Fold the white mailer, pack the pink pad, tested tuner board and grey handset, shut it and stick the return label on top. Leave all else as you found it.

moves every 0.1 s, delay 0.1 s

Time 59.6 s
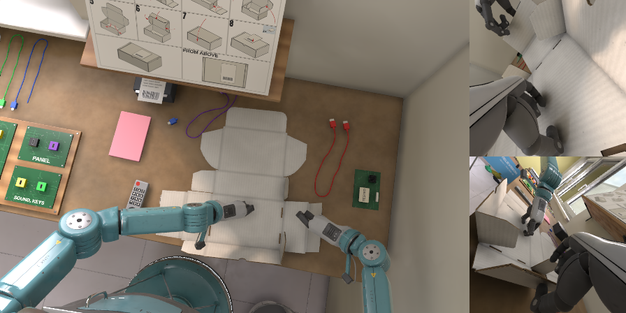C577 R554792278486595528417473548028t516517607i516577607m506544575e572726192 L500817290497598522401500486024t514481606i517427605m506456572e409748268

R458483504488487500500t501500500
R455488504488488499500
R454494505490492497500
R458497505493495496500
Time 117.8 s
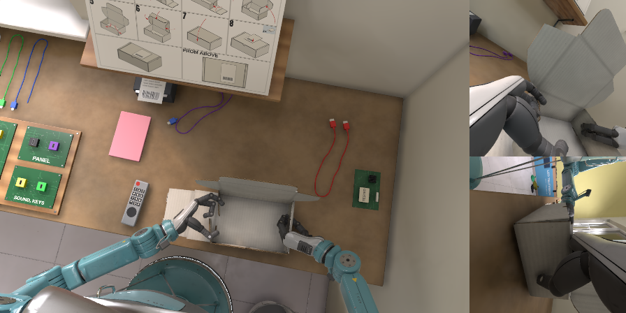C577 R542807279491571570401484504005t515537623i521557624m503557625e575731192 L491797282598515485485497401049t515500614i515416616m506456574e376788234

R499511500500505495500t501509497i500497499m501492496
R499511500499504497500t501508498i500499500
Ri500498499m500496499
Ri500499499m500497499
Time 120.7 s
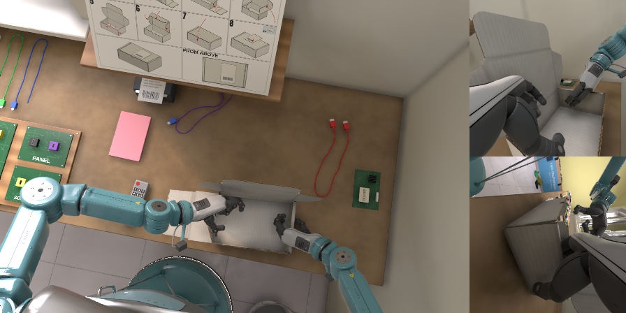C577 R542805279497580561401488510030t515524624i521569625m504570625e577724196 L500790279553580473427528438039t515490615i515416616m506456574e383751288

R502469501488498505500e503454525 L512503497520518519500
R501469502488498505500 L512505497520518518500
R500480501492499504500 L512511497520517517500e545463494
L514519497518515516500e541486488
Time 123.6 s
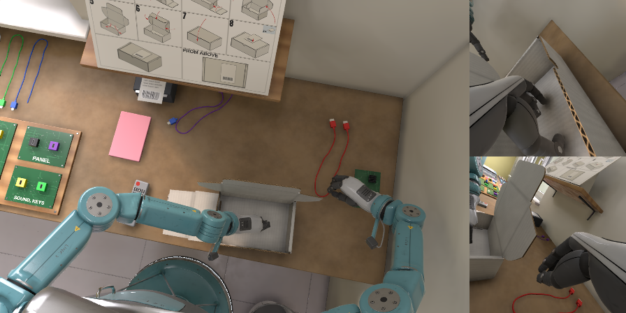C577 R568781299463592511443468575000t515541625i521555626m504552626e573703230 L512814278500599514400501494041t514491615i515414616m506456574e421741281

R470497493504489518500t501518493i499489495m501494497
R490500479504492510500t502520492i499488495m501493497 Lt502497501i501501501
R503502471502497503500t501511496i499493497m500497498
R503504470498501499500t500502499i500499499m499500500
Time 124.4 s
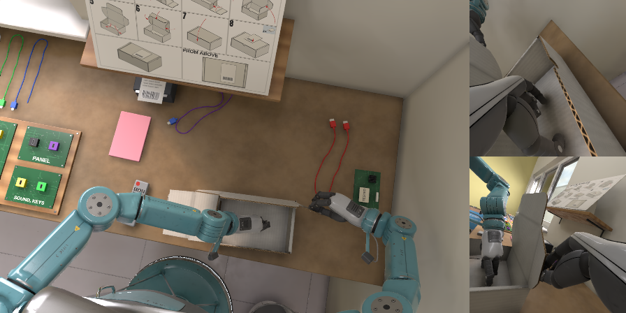C577 R556780285441580509444451567000t514544624i521555625m503550625e576708222 L512814278500599514400501494040t515490615i515414616m506456574e421741281

R486505484512497507500t504531483i498477489m501489494
R482503489514496507500t506533480i498475486m501489493
R479500495511499505500t506531482i499475487m502490494 Li500504501
R477498499505504502500t506530482
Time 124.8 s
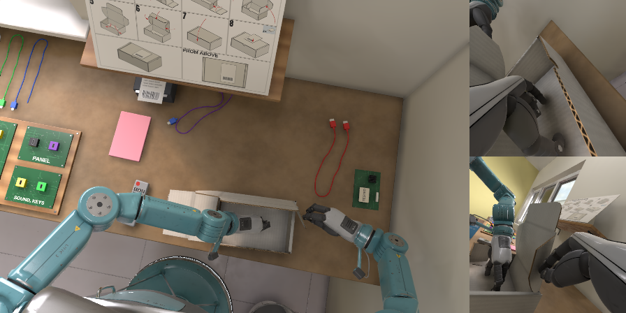C577 R550781279435573521448437557000t514549622i521553625m503548624e577712214 L512814278500599514400501494040t515490615i515415616m506456574e421741281

R475497503501507501500
R473496507500507500500
R475496510500507500500t502524486i497481490m497493495e500510479
R478497512500507500500t500516491i498486493m496495497e500508486 Li501504500
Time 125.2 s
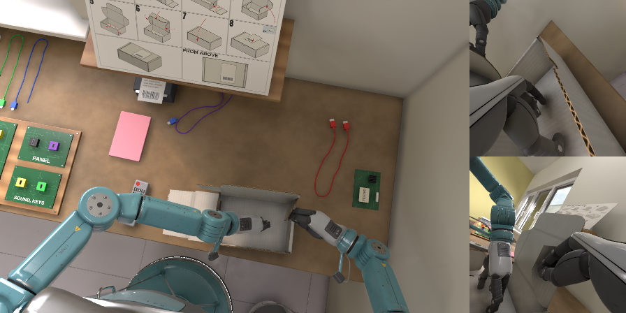C577 R540780280435571529453434558000t517549622i523554626m508548625e578715205 L512814278500599514400501494039t515490615i515415616m506456574e421741281

R483499514500507500500t500508495i499491496m497498499
R487500517500506500500t500500499i499497499m498502501
R491502518500505500500t499495500i498501501m499503502 Li502505501
R494502517500504500500
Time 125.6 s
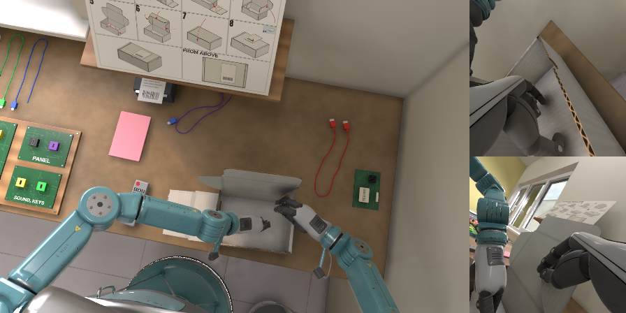C577 R532779286439571535459434563000t515548622i523554625m503547624e578715204 L512815278500599514400501494039t515490615i515415616m506456574e421741282

R497502513500503500500i500499500
hold
Li501506501
R501501501i500498500
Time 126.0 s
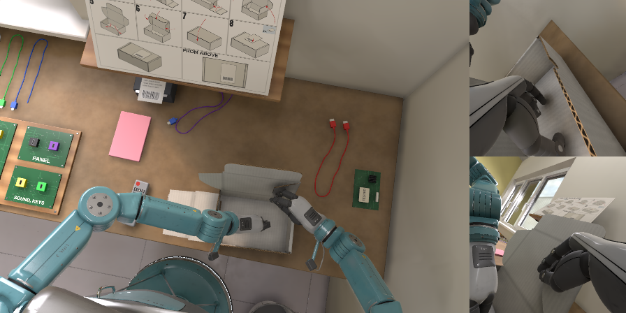C577 R530779291440571538462434564000t515546621i522555626m503548624e578713210 L512815278500599514400501494040t515490615i515415616m506456574e421741282

hold
Ri499498499
Re500495505
Re499493509
R502500497500499500500 Lt501494493i501507493
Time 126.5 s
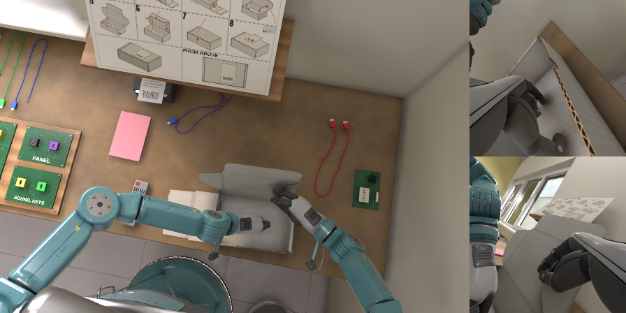C577 R530779291440571538462433564000t515545621i522554626m503548625e578713210 L512814278500599514400501494040t515490615i515415616m506456574e421741282

R505499488500497500500e501497494 Li501506493
R511499481500494500500e502498489 Li501505494
R518500478500491500500 Li500501499
R526503480499490500500 L499500500t500493499i501508497m500500499
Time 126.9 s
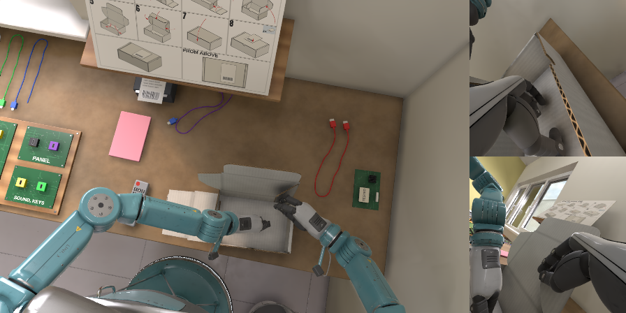C577 R533779285438571535458433561000t514545621i522554626m503549625e578711209 L512816278500599514400500494031t516485608i516421608m506456574e421742281

R533505485499490500500t500500501 L499492501t500486497i502514495m500500497e496503502
R530506484499492500500m500501500 L497482501t501484495i503516494e490504504
R517506477m501500500 L494473501t500504500i499495502m500500501e485504507
R506505470i500498499 L491467500t500510501e484503508
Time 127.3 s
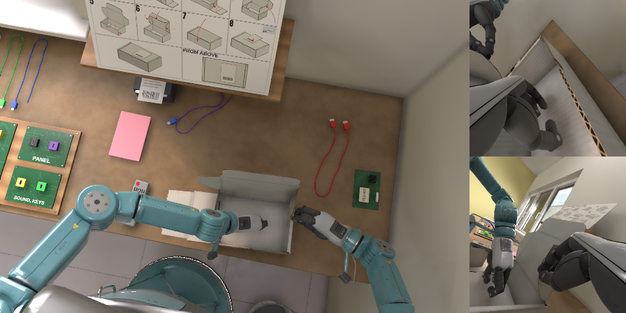C577 R545781278435571526451434556000t514545622i522554626m503550625e578710211 L510812278499599514400500494010t516471604i518436603m506456572e419743282

R501504479 L493477500e489502505
R500502493 L497491501e496500501
hold
R500500499
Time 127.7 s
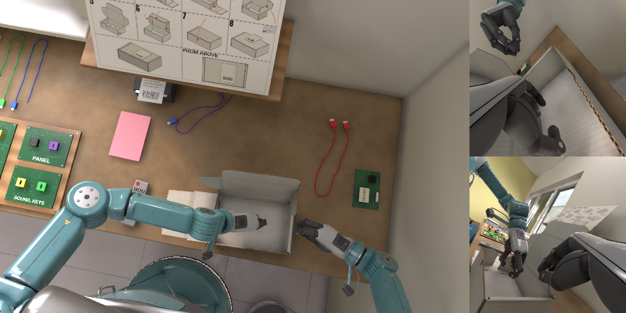C577 R546782271434571526451434556000t514545622i522554625m504550626e578711205 L508804279499599514400500494027t516482606i516424607m506456574e414744284

hold
hold
R499501500500500499500 L498496500
R495503500501499495500 L488478501e486505504
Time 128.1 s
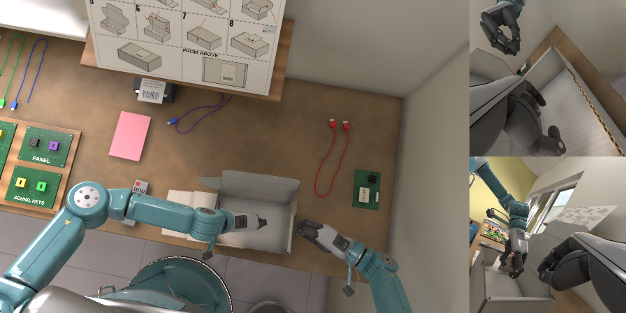C577 R546782270435571526451434556000t514545622i522554625m504550626e578711205 L508804278499599514400500494027t516482606i516424607m506456574e414744284

R489507500502497489500m500499499 L478462503e475507507
R481513501504495481500t500501500 L475470504499499499500e473505508
R475518502505494474500 L475487505497499498500
R471521502505493470500 L467496507494498496500
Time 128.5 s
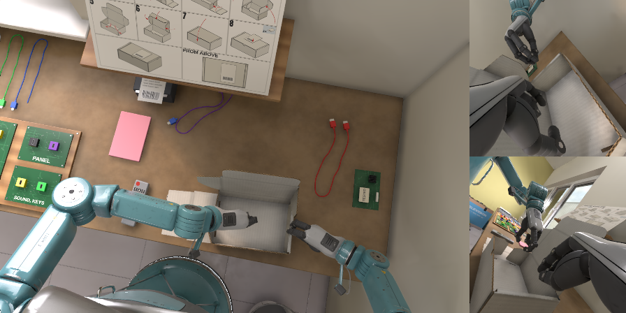C577 R540787271449582526435443551000t514545622i522554625m503550625e578706207 L500792279500599513400501493027t516482606i516424607m506456574e406745287

R470522502505493468500m501499500 L455498510493498494500
R469523503506493468500 L447503511493498494500
R470523503506493469500 L446510510494498495500
R475523503505494473500 L448520509496499497500
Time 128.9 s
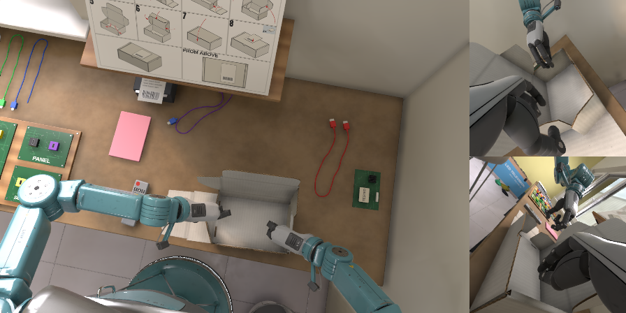C577 R529797272487594531411475539000t515545622i522554626m504550626e577701210 L481792283508600504401509490027t516482606i516424607m506456574e384749289

R480522503504496478500 L451528509498499499500
R488522504502498486500 L455533509e456502487
R495522505501499493500 L459534508
R499519505 L471528505
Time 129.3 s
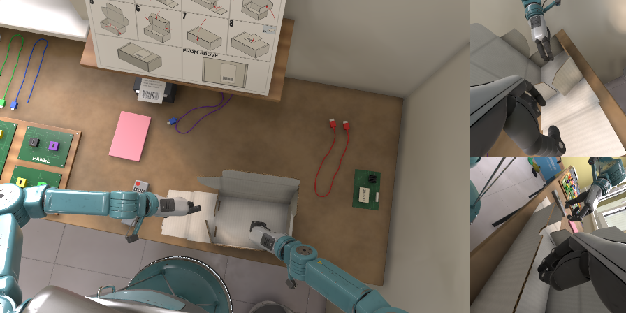C577 R522806273511593535406499533000t515545622i522554626m504550626e577708216 L461804287511599502401511488027t516482606i516424607m506456574e362751284

R501515503 L484520503
R502512503e499507507 L491516502
R501511503e497501515 L493514502
R501511502500500499500e495498520 L496513501
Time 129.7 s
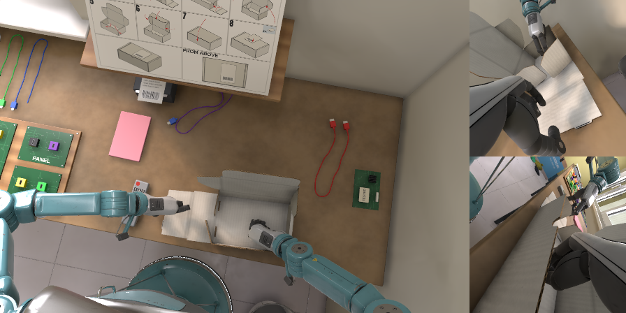C577 R522812275512593535406499533000t514545623i522552625m504550626e577714219 L453813288510599501401510488027t516482606i516424607m506456574e354753280

R503513502t500501499e495497520 L499511501
R504513502e497502512 L502509500
Rt501502499e499506505 L504506501
Rt501502499i501505502 L506503501
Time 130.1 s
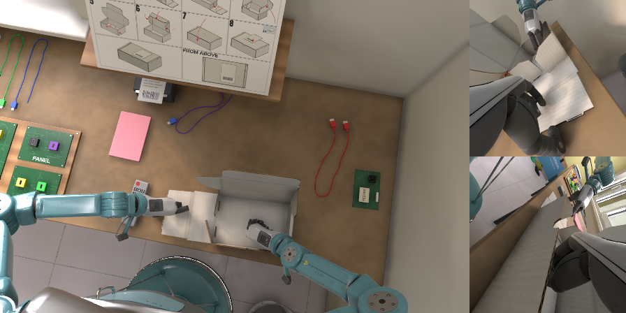C577 R521812275512593536406499533000t513542623i521548623m504550626e575711226 L453817287510599501401510488027t516482606i516424607m506456574e354754279

Ri501505503 L507502501
L507502500
Rt501503499i501506503 L507502500
Rt501503499 Lt500499500
